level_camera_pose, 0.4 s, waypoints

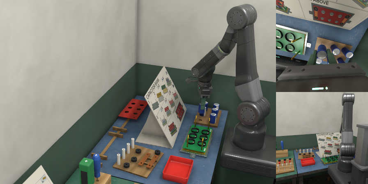R 365 882 1676, 0 100 0, 0 0 100, 33. Base. Camera 1766, 1 43 90, 100 -2 0
R591720669500600500500500600033 B500500500

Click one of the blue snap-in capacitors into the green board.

R589707651500600500511500599000
